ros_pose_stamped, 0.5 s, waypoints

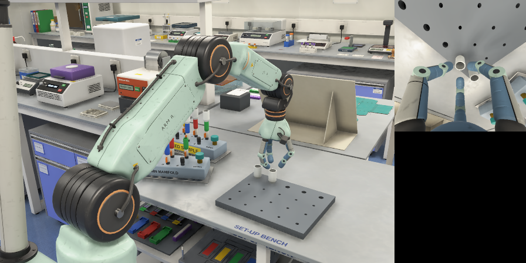R 608 -50 90, 0 1 -100, -22 98 1, 32, tips 0 -24 146, 21 12 146, -21 12 146. Base. Camera -403 -520 635, 74 56 -37, 59 -81 -4
pose: {position: {x: 0.6082, y: -0.0502, z: 0.0903}, orientation: {x: -0.111, y: 0.994, z: 0.004, w: 0.002}}
gripper: {position: 0.0324}
thumb: {thumb_x: 0.0000, thumb_y: -0.0243, thumb_z: 0.1464}
index: {index_x: 0.0209, index_y: 0.0122, index_z: 0.1463}
middle: {middle_x: -0.0210, middle_y: 0.0119, middle_z: 0.1464}
base: {forward: 0.0000, left: 0.0000, turn_left: 0.000}

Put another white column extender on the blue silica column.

pose: {position: {x: 0.6085, y: -0.0503, z: 0.0421}, orientation: {x: -0.111, y: 0.994, z: 0.004, w: 0.002}}
thumb: {thumb_x: 0.0000, thumb_y: -0.0239, thumb_z: 0.1465}
index: {index_x: 0.0207, index_y: 0.0122, index_z: 0.1463}
middle: {middle_x: -0.0209, middle_y: 0.0119, middle_z: 0.1463}
